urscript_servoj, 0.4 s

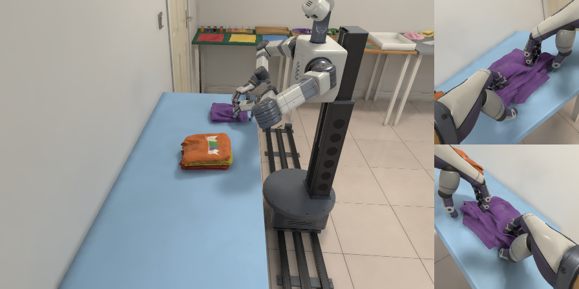R joints 55 63 -92 143 3 -54 84, 391 -106 21, 19 28 -94, 90 34 28, 34, tips 15 23 124, 21 73 126, 4 73 125, -13 67 122, -28 69 110. L joints 76 38 -111 140 9 -75 104, 384 23 22, 13 -24 -96, -94 29 -20, 60, tips 15 -10 124, 21 -85 126, 4 -85 125, -13 -85 122, -28 -88 109. Torso joints 603. Base. Camera 552 1505 816, -2 -84 -55, -100 1 1
servoj([0.9565, 1.1056, -1.6115, 2.4942, 0.0491, -0.9457, 1.4603]) # right
rq_move(164) # right
set_thumb([0.015, 0.023, 0.124]) # right
set_index([0.021, 0.073, 0.126]) # right
set_middle([0.004, 0.073, 0.125]) # right
set_ring([-0.013, 0.067, 0.122]) # right
set_little([-0.028, 0.069, 0.110]) # right
servoj([1.3228, 0.6607, -1.9342, 2.4445, 0.1600, -1.3096, 1.8130]) # left
rq_move(97) # left
set_thumb([0.015, -0.010, 0.124]) # left
set_index([0.021, -0.085, 0.126]) # left
set_middle([0.004, -0.085, 0.125]) # left
set_ring([-0.013, -0.085, 0.122]) # left
set_little([-0.028, -0.088, 0.109]) # left
set_torso([0.603])
set_base([0.000, 0.000, 0.0000])

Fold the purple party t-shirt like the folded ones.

servoj([0.9315, 1.1050, -1.6091, 2.4918, -0.0105, -0.9399, 1.4780]) # right
rq_move(192) # right
set_thumb([0.016, 0.032, 0.123]) # right
set_index([0.021, 0.067, 0.125]) # right
set_middle([0.004, 0.069, 0.125]) # right
servoj([1.3158, 0.6631, -1.9347, 2.4398, 0.1421, -1.3027, 1.8168]) # left
rq_move(106) # left
set_thumb([0.015, -0.015, 0.124]) # left
set_index([0.021, -0.083, 0.126]) # left
set_middle([0.004, -0.083, 0.125]) # left
set_ring([-0.013, -0.080, 0.122]) # left
set_little([-0.028, -0.082, 0.109]) # left
set_base([0.000, 0.000, -0.0002])
